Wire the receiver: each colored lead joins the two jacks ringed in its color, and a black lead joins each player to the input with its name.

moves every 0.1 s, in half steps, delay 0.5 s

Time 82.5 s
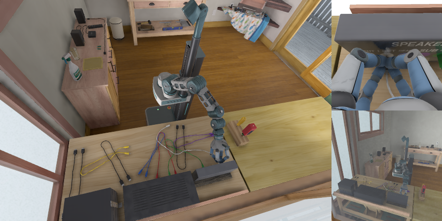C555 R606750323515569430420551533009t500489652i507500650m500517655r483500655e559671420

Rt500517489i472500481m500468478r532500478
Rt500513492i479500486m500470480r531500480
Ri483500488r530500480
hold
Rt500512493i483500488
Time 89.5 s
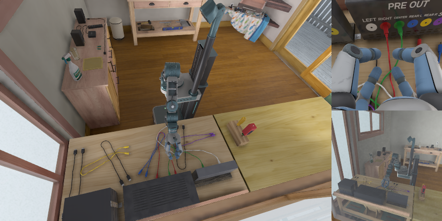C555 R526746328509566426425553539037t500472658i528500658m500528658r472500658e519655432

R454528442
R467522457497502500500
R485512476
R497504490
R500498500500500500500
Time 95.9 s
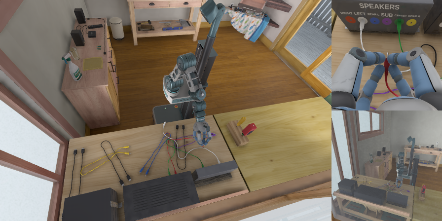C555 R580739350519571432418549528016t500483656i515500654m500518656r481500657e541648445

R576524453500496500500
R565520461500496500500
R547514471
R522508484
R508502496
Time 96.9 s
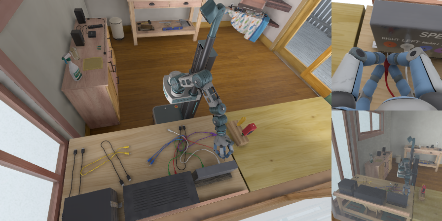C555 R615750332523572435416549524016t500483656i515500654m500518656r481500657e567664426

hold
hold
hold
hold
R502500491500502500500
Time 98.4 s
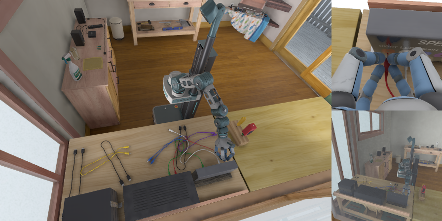C555 R615750328521572434417549527016t500483656i515500654m500518656r481500657e569666424

hold
R501498498
R502498497
R502498494
R502498494
R500498493
R501500496
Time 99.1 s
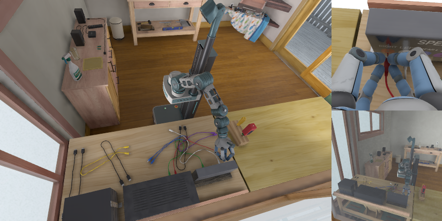C555 R615750328521572434417549527016t500483656i515500654m500518656r481500657e569666424

hold
R501500498
hold
hold
hold
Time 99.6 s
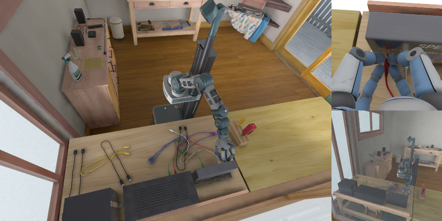C555 R615749326521572434417549527016t500483656i515500654m500518656r481500657e570667423

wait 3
R500500497t500502499i497500499m500492497r508500496
R501500496t500509495i486500493m500482490r519500490
R502500491t500517490i476500484m500471481r530500480
R504500488t500517490i475500483m500468478r533500478
R503500487t500511493i483500488m500472482r529500481
R503500487t500505498i492500495m500480489r521500489
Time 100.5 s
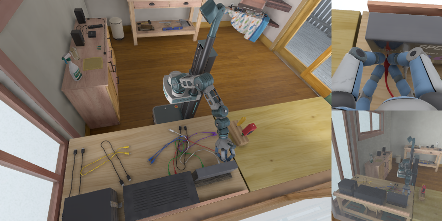C555 R616750326521572434417549527015t500483656i515500654m500518656r481500657e570667423

R502500484t500499501i501500500m500489495r512500494
R502500484t500493503i509500504m500498499r503500499
R501500486t500492503i510500504m500499500r502500499
R501500486i508500504
Rt500502499i494500497m500486493r516500493
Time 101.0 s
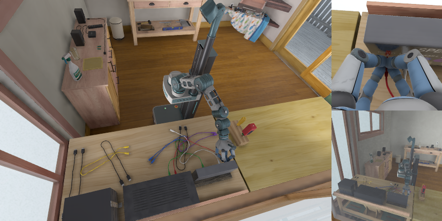C555 R616750325520573434417548528006t500489652i507500650m500515655r484500655e570668422

Rt500510494i482500489m500473484r528500483
Rt500515491i476500484m500468478r534500478
Ri479500485
Ri481500486
Rr531500479
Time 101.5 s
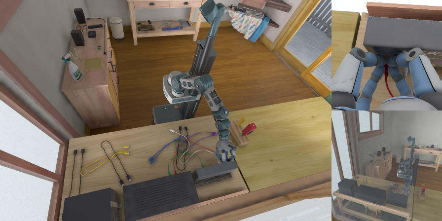C555 R616750324520573435417548528010t500487653i511500652m500517656r482500656e570669421

Rt500513493
hold
Rt500512493i482500487m500471480r530500480
R499500492t500504497i491500494m500481488r520500488
R498500496t500491503i509500503m500499498r502500498
R500500497t500483505i520500507m500511502r490500502
R498500506498502499500t500483505i520500506m500512502r489500502
R494498528498510499500t500482506i518500506m500513503r489500502
R490494546497516500500t500485505i516500505
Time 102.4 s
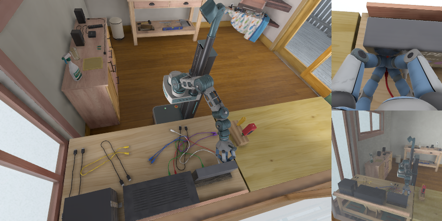C555 R616750324521573435417548528006t500489652i507500650m500514655r484500655e570669421

R494480558493510500500t500493503i508500503m500502501r498500501
R492466557488504499500t500501500i501500501r501500500
R485462549487502497500t500504499i498500500m500498500
R488466542490500497500t500504499
R493480525494500498500
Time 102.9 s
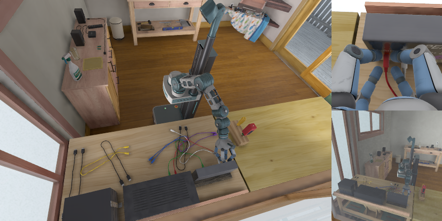C555 R615749327518572433419550531035t500472657i525500656m500527657r473500657e570667423

Rt500502500i498500500
hold
hold
R494498501t500499500i501500500m500501500
R471500498500506500500r499500500
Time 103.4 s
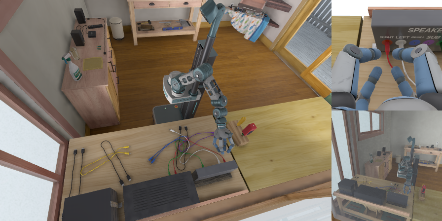C555 R613741340518565426421554528035t500472658i528500658m500527658r473500658e568658434

R442500496500510500500
R412502493500516500500t500499500m500501500
R393500492500518500500
R386500491502520501500
R386500491502520501500
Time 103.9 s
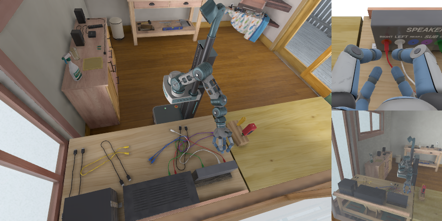C555 R610741340516564425421554529035t500473658i527500658m500527658r473500658e567657435

R388502492502520501500
R388502492500520500500
R388502492500522500500
R388500492500522500500
R388500492502520501500
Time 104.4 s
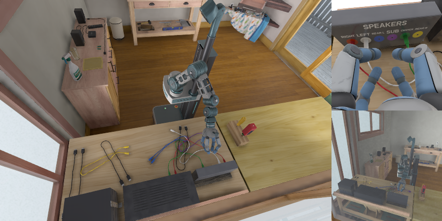C555 R587741338506565424426554540037t500472658i528500658m500528658r472500658e558654436

R388500492503520500500
R388502492501520498500
R389502491500520500500
R388502492502520501500
R388500492502520501500
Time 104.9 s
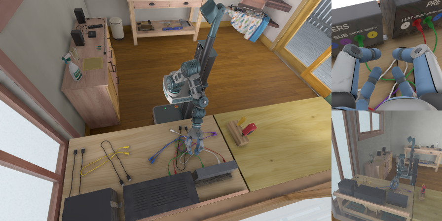C555 R554742336490565425436554555037t500472658i528500658m500528658r472500658e545652436

R389500491500520500500
R386500491500520500500
R388500492500520500500
R388502492500520500500
R389500491500520500500
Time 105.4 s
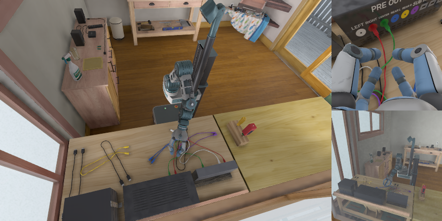C555 R528742334478566428445553565037t500472658i528500658m500528658r472500658e536652434

R389502491500520500500
R388500492500520500500
R390500492500520500500
R409500494500516500500
R431500495500512500500
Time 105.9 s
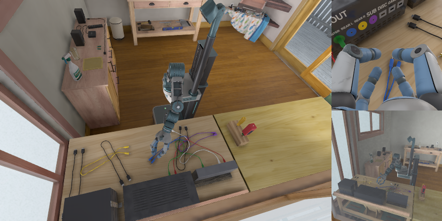C555 R498743332466566433458553574037t500472658i528500658m500528658r472500658e525655431

R462500496
hold
R500498500
hold
R502498501500502500500
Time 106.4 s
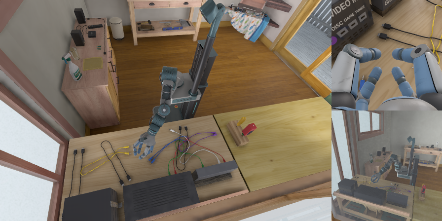C555 R470743330456567441472552580037t500472658i528500658m500528658r472500658e513660426

hold
R500500500
R500500500 B496500499
B483500499
B468500499
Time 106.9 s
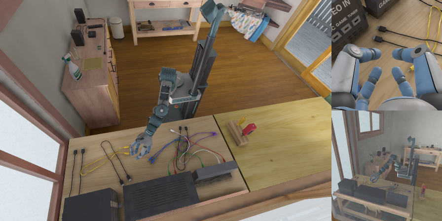C555 R468743329455567441473552581037t500472658i528500658m500528658r472500658e513660426

B456500499
B453500499
B459500499
B471500499
B487500499
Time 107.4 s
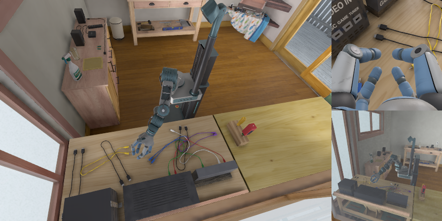C555 R474743331455567441473552581037t500472658i528500658m500528658r472500658e520660427

hold
hold
hold
hold
hold
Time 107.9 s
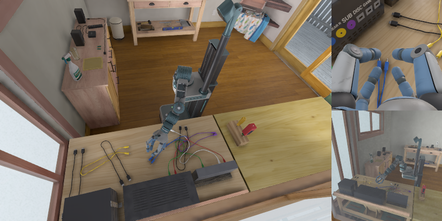C555 R493743335454567441473552581037t500472658i528500658m500528658r472500658e537660431

hold
hold
R503512490
R507526478
R510538467500498500500
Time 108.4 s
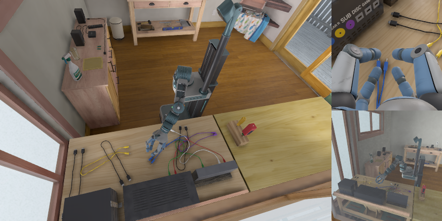C555 R492743335454567441473552581037t500472658i528500658m500528658r472500658e537660431

R511542466
R507542475
R503536487
R498520496
hold
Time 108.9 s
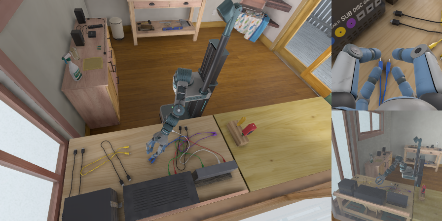C555 R493746332455567441473552581037t500472658i528500658m500528658r472500658e537662429

hold
hold
R508508506505500496500
R516516509509500492500
R523522513513500490500
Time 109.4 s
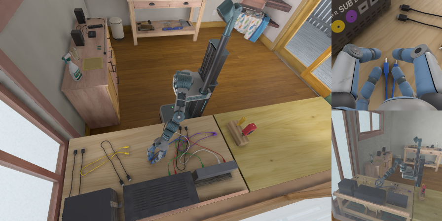C555 R494755327455567441472552581037t500472658i528500658m500528658r472500658e538670422

R525526514516500489500
R523524513516500489500
R518520509512500491500
R509520504
R503520502
R500514500
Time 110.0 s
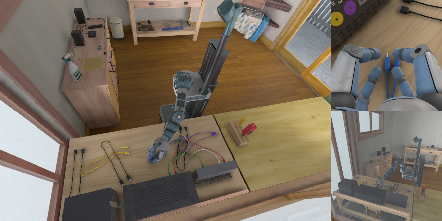C555 R497758330459573446475548584037t500472658i528500658m500528658r472500658e538670422

R500508500
R506504495
R515502487501500498500
R523502477
R528502473
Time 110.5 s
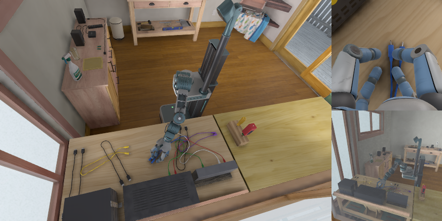C555 R501764331462579451477544587037t500472658i528500658m500528658r472500658e539671420

R529502472
R527498475
R518486483m500502501r498500501
R506472495
R498466499m500501500r499500500
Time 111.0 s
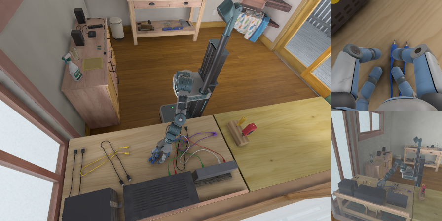C555 R504764328463579451478543587036t500472658i528500658m500527657r473500657e541674418

R497474500499500502500
R488482499495500504500
R483488499490500507500r501500500
R472488501487500510500
R471486498484500511500m500499500
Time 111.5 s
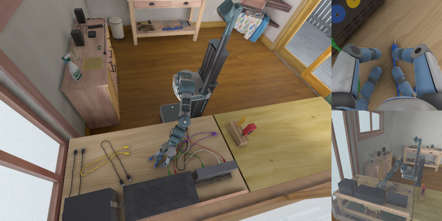C555 R508762324463579451478543587037t500472658i528500658m500528658r472500658e544675417

R471488498486500512500
R478490499488500509500
R488496499
Rr500500499
hold
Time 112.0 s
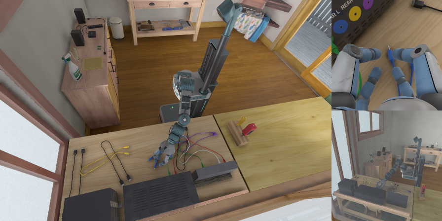C555 R504757324459573446475548584038t500472658i528500658m500529658r472500658e543672419

hold
R498504499501494498500
R496510495504486498500
R493516492505480496500
R494520491505476496500
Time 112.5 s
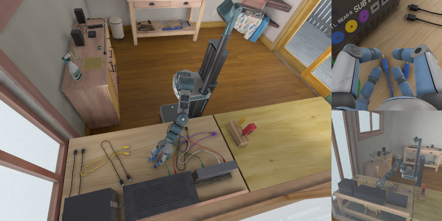C555 R500755323455567441472553580037t500472658i528500658m500528658r472500657e542672420

R494526491505474496500r500500501
R494530491505476496500
R496530495
R498526499501494498500t500507500i493500500m500494500r506500500
R503516500t500503499i497500499m500498499r502500499
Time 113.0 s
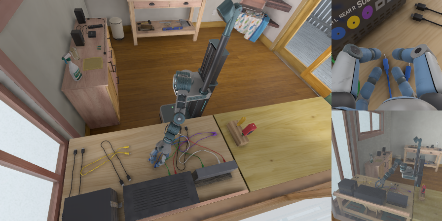C555 R500758322464570438463550578037t500472658i528500658m500528658r472500657e536673420

R500510500t500505498i492500497m500493497r507500497
Rt500505498i492500497m500492497r508500497
R500506500
R500504500
hold
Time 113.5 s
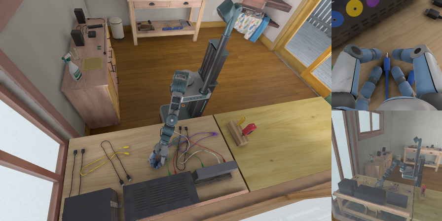C555 R499764320473572436455549575031t500475658i525500658m500525658r475500658e532676419

R500502500
hold
R500502500
hold
hold
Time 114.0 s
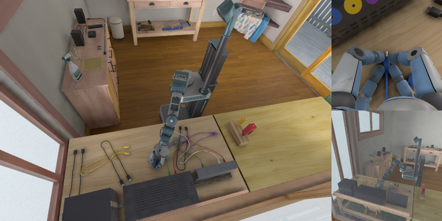C555 R499766320473572436455549575019t500481656i517500655m500519655r481500655e531677419

hold
R500478500
R500456500
R500442500
R500450500r502500499
R500470500
R500488500
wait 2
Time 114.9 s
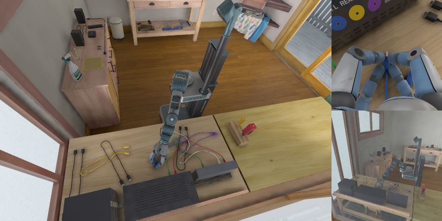C555 R499759320473572436455549575019t500481656i516500655m500519655r481500655e532673421

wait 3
R520478503499496502500
R544456506497492500500
R566434505497488500500
R575428507497486500500
R585430507496484502500
R591438509496482502500
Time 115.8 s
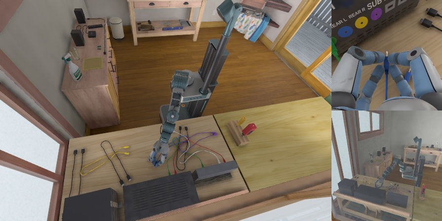C555 R499755320473572436455549575019t500481656i516500655m500519655r481500655e533671423

R600452511499480502500
R606466510500480500500
R608480510500480500500
R610490508498478499500
R611498509500478500500
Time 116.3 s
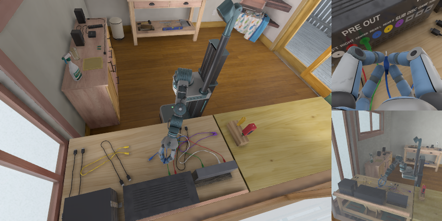C555 R516740322479570431447551568019t500481656i516500655m500519655r481500655e539661430

R610502511500478500500
R613508511500478500500
R608518510501480498500
R607532508503480500500
R601542509503480500500
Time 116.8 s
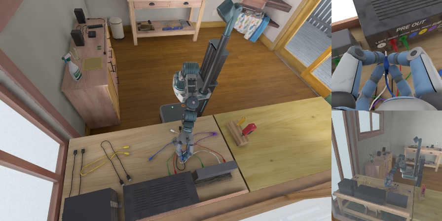C555 R546732324493568427434552555019t500481656i516500655m500519655r480500655e550655436

R597554508503480500500
R587560508504482501500
R574554506504486501500
R556542505503490500500
R529522505501494498500
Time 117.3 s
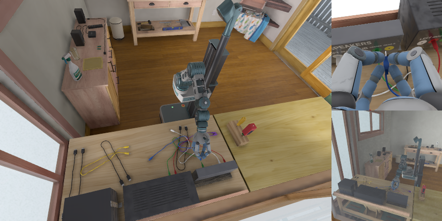C555 R575736327507569428425551542019t500481656i516500655m500519655r480500655e559656434

R509508502
hold
hold
hold
hold
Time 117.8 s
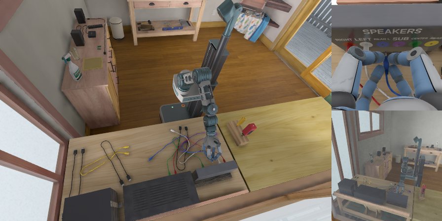C555 R595749328515571432420550534019t500481656i516500655m500519655r480500655e567661429

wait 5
R500498493500502500500
R502498484502506501500
R503500480502508501500
R505500484500508500500
R500500490
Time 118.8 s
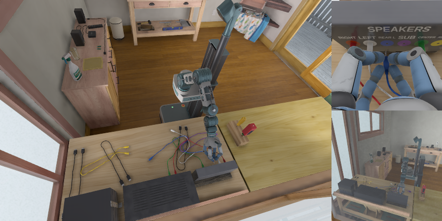C555 R595750328516571432420550533019t500481656i516500655m500519655r480500655e567661429

R500498497500502500500
R500498500
hold
hold
hold
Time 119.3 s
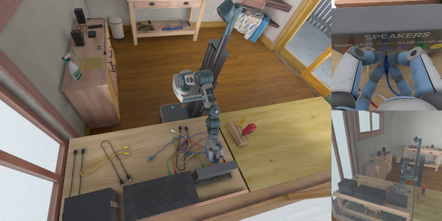C555 R595750324512572432422549538019t500481656i516500655m500519655r480500655e569663427

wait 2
R501502498
R502502497
R502500494
R502500494
R502500494
R502500494
hold
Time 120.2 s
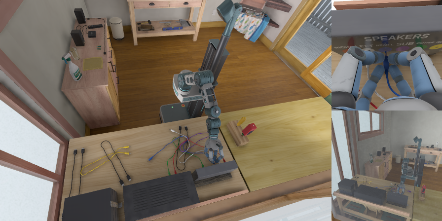C555 R595750324512572432422549538019t500481656i516500655m500519655r480500655e570664426

hold
hold
hold
hold
hold
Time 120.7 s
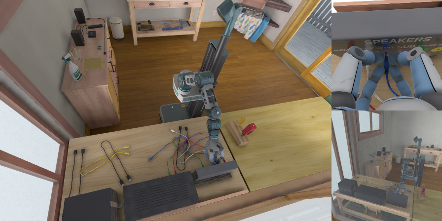C555 R596750323512572432422549538019t500481656i516500655m500519655r480500655e570665425

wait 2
R501500498t500505497i492500496m500490495r511500495
R501500496t500513493i481500489m500479488r522500488
R500500493t500518489i474500482m500471481r530500481
R503498490t500513492i480500486
R503500490t500507496i489500493m500479487r522500487
R503502487t500501500i498500499m500487493r513500493
R503502487t500495503i507500503m500496498r505500498
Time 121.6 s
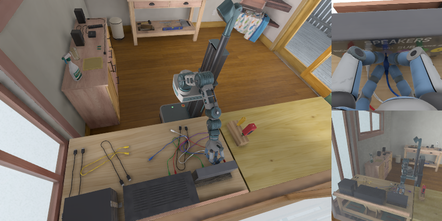C555 R596750322512572432422549538015t500483654i513500653m500517655r482500655e570665425

R503500487t500491504i513500506m500502501r498500501
R503500490t500492504
R504502488t500498501i502500501m500495498r506500498
Rt500507497i484500491m500481490r519500490
Rt500514492i473500482m500470481r531500481
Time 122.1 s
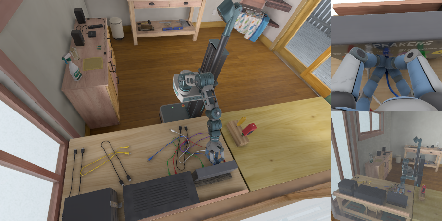C555 R596750321512572432422549539008t500488652i506500650m500516654r484500654e571666424

Rt500514491i476500483m500470480r530500480
Rt500511493i481500487m500472481
Rt500511494i482500488
Rt500511494r527500482
hold
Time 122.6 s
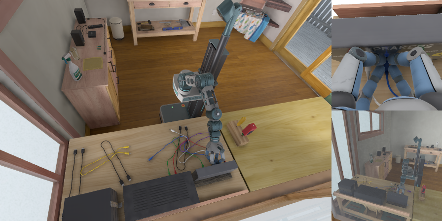C555 R597750320512573432422549539012t500486653i513500653m500517655r483500655e571667423

Rt500512493m500472482r528500482
Rt500507496i488500492m500478487r522500487
R502500491t500504497i492500494m500481489r519500489
R501500496t500495502i504500501m500494497r506500497
R501500498t500486505i517500506m500507502r493500502
Rt500484505i521500507m500511503r489500503
R497500513500496500500t500485505i517500506m500512503r489500503
R493498535500490500500t500484505i511500504m500512503r489500503
R488486549496490499500t500488504i507500502m500504501r495500501
R486472555490494497500t500497501i502500501r499500500
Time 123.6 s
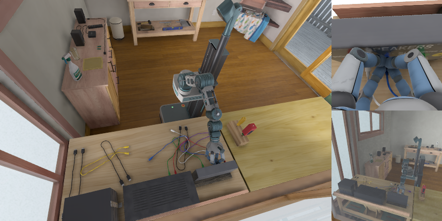C555 R596750320512573432422549539011t500486653i509500651m500516654r484500655e571666424

R488462552487498497500t500503500m500498500r502500500
R489462547487500497500i499500500
R492472534490500497500
R495488516t500502499i498500500
hold
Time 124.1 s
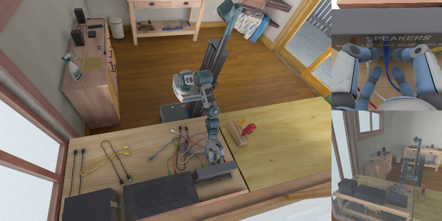C555 R595748327516571431420550533041t500468658i528500657m500528658r471500658e566660430

Ri499500500
hold
R495498504t500499500i502500500m500501500r499500500
R473500509500506500500
R447502517500514500500
